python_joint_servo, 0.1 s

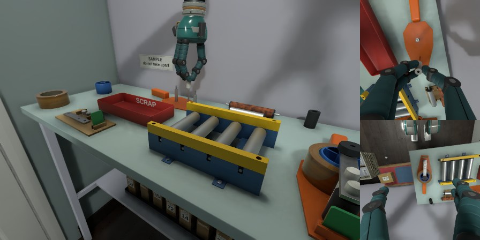R joints 132 51 -69 109 113 -98 0, 408 -33 268, 0 0 -100, 0 100 0, 126, tips 0 -75 146, 12 74 147, -12 74 147. L joints 98 73 -64 82 -90 92 14, 582 340 96, -3 2 -100, 95 -30 -4, 4, tips 0 11 145, 12 -10 146, -12 -9 147. Torso joints 359. Base. Camera 165 56 189, 72 55 -42, 61 -79 0
right.servo_j([2.309, 0.897, -1.200, 1.906, 1.972, -1.707, 0.003])
right.gripper.move(0.126)
right.move_thumb(0.000, -0.075, 0.146)
right.move_index(0.012, 0.074, 0.147)
right.move_middle(-0.012, 0.074, 0.147)
left.servo_j([1.703, 1.273, -1.115, 1.426, -1.564, 1.606, 0.244])
left.gripper.move(0.004)
left.move_thumb(0.000, 0.011, 0.145)
left.move_index(0.012, -0.010, 0.146)
left.move_middle(-0.012, -0.009, 0.147)
torso.move(0.359)
base.move(0.000, 0.000, 0.000)

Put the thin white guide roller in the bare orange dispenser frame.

left.servo_j([1.696, 1.274, -1.113, 1.425, -1.561, 1.599, 0.240])
left.gripper.move(0.000)
left.move_thumb(0.000, 0.007, 0.144)
left.move_index(0.012, -0.008, 0.146)
left.move_middle(-0.012, -0.006, 0.145)
